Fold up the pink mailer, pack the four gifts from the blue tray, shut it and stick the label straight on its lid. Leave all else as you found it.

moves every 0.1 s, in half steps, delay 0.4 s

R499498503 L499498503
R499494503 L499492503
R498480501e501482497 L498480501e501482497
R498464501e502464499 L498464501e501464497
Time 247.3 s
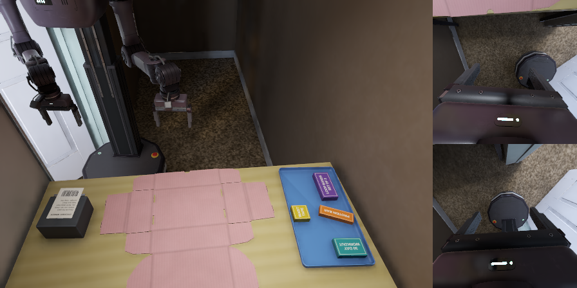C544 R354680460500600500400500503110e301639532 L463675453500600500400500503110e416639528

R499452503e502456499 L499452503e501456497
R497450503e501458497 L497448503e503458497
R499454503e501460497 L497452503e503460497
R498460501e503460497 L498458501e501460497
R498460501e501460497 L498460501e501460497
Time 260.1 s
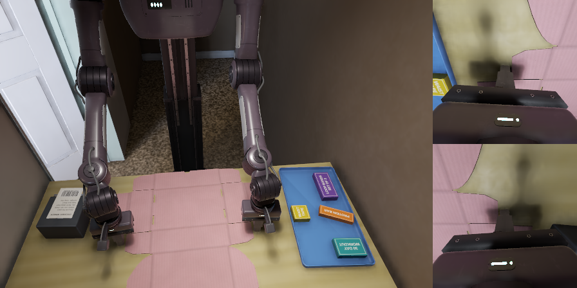C544 R431708351500600500402500478000e414613431 L537708364500600499400500498000e526613445

R509486508463500491500 L490486503462500500500
R510484505463498489500 L489484504460502500500
R511484503463498489500 L490486501460502500500
R515484501465500488500 L489486497465500501500
R518478503477508493500 L485478499477490501500
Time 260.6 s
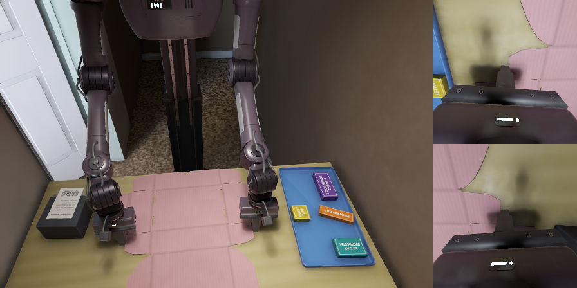C544 R432707351502599485402499479000e411616438 L536707363501599485400500498000e523616452

R521468506492518496500 L481468500490482501500
R527466506499514498500 L476466497498488501500e498500513
R529470505 L470468497501496502500e505502509
R523482505499498498500 L455468496
L439470494
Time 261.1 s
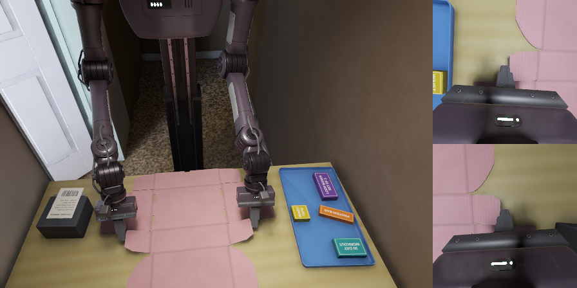C544 R433702352506591458401499484000e405618454 L534702364504591458400501492000e517618469

L424484493
L425496490e505500490
L432502490e508500485
L444510495e496498482
L449524497e499498477
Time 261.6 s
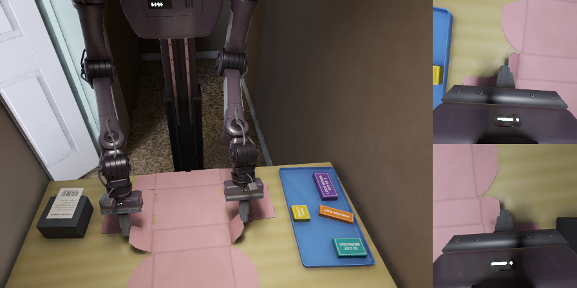C544 R437696352504591458401499488000e407618457 L525693363505591458401500488000e516618472

R505494503 L459540496e503498472
R525482505 L477548499
R549472508 L487546500
R566478510 L496526501
R575490512 L499508504
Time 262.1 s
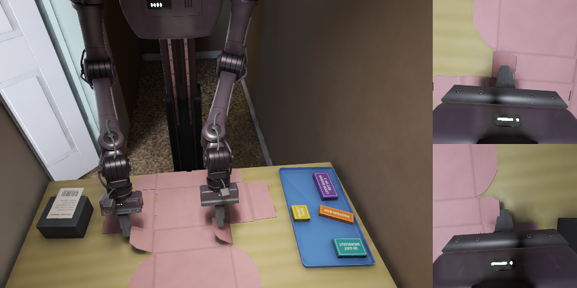C544 R437697352505591458401500488000e407618457 L506697360505591458401500488000e516618468

R571506513
R559514508
R551528507
R540542508
R527548506
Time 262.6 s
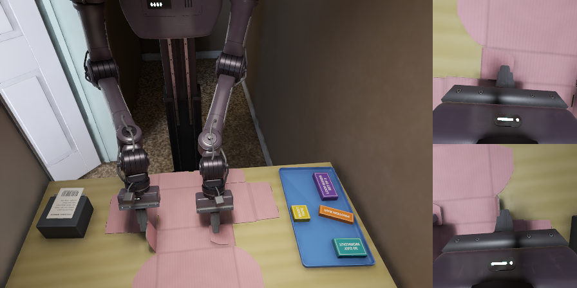C544 R450693354505591458401500488000e410618455 L504704359505590457401500488000e515617463

R512546505
R503528503
hold
hold
R496486499 L502494508
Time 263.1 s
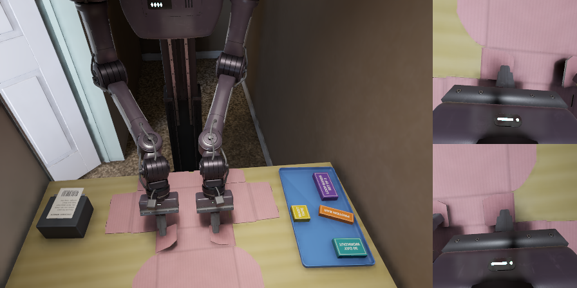C544 R463701355505591458401500488000e417618450 L504704359505590457401500488000e515617463

R492468501 L507476508
R484442501 L517446507
R476422504502500499500 L525422511502500499500
R467416508506500500500 L531416517506500500500
R457426516511500503500 L536424528511500501500
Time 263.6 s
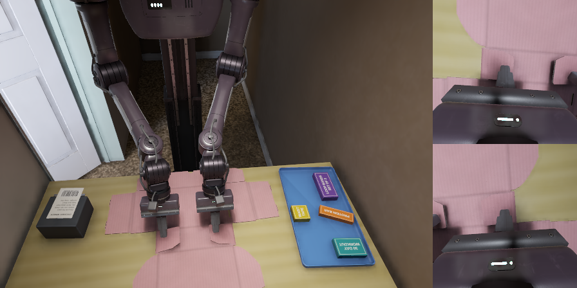C544 R463703355505591458401500488000e418618449 L504703360505591458401500488000e515617464

R447462544514498504500 L537460557515502501500
R442498575518496503500 L537498589518504503500
R439512593520496504500 L534512607520506502500
R438512595520494504500 L533512609521506502500
R439514593520494504500 L534514605521504502500
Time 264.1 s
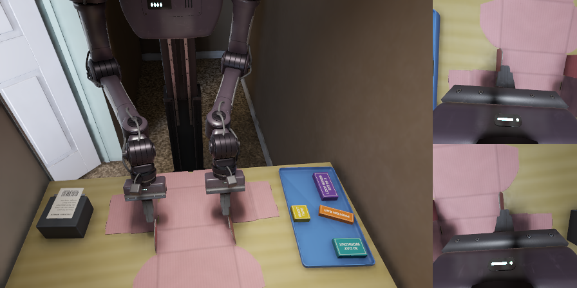C544 R456685357505593462401500488000e411619456 L511685364505592462401500488000e520618472

R441514592520494504500 L535514602520504502500
R441514590520496504500 L535514604520506502500
R441514590520496504500 L533514603520506502500
R444522587518494505500 L530522600519504500500
R449532577516494503500 L526532588517504501500
